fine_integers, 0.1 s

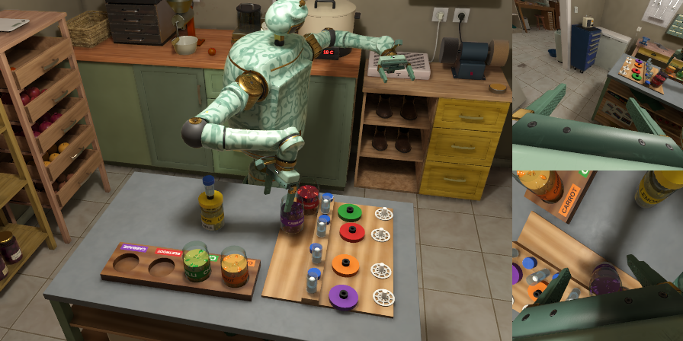R 333 -480 163, -9 -21 -97, -91 41 0, 103. L 433 375 266, 61 -72 -34, -76 -65 1, 110. Base. Camera 939 -1508 1125, -45 68 -58, 84 53 -3
33265,-47991,16311,15968,-24767,1857,10256,43344,37531,26567,20313,-9308,14165,11000,0,0,0

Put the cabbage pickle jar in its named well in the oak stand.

34789,-44113,16068,17663,-23378,2257,10256,43323,37513,26582,20305,-9305,14166,11000,-1,-6,3
